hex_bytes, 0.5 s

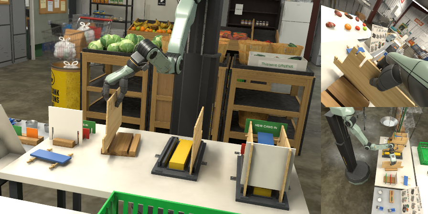R -160 435 1452, 0 100 0, -99 0 -11, 0, tips 21 50 148, 27 71 148, 4 66 149, -16 78 146. Base. Camera 624, 2 29 96, 100 -7 0

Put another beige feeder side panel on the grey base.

7F878B7D27E482E6F3FFF800800800800800800800800800800800800800800800
